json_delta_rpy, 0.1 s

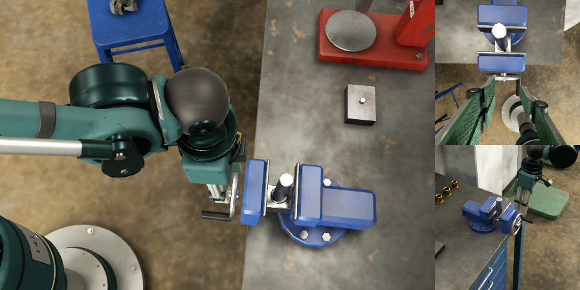R 559 -257 208, 8 -9 -99, -71 -71 0, 51. Camera 402 -443 957, 24 31 -92, 78 -62 -1

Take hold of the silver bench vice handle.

{"arm": {"position": {"x": -15.1, "y": 3.4, "z": -14.1}, "rotation": {"roll": -1.1, "pitch": -0.9, "yaw": 0.0}}}
